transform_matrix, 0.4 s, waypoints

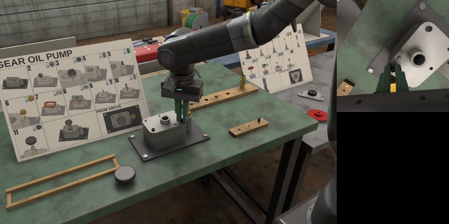R 476 221 931, 0 0 -100, 76 65 0, 8. Camera -122 593 1401, 74 -40 -54, -49 -87 -3
matrix: -0.652 0.759 0.001 0.476 0.759 0.652 -0.003 0.221 -0.003 -0.002 -1.000 0.931; gripper: 0.008

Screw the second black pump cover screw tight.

matrix: 0.252 0.968 -0.003 0.475 0.968 -0.252 -0.003 0.220 -0.004 -0.002 -1.000 0.932; gripper: 0.000
